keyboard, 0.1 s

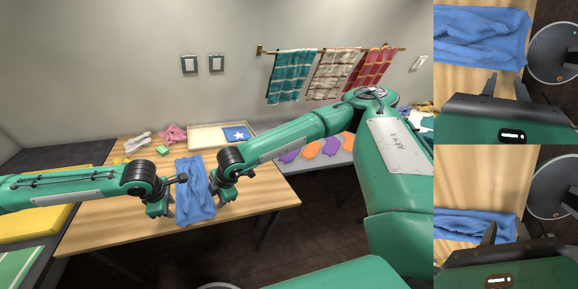R 1 497 294, -19 98 3, 44 12 -89, 41. L -162 495 260, 15 98 13, 15 11 -98, 39. Base. Head -12 38. Camera 1345, 0 62 78, 100 0 0

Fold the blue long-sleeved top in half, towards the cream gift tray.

R> a5 f6 s3 x1 L> d4 f5 s1
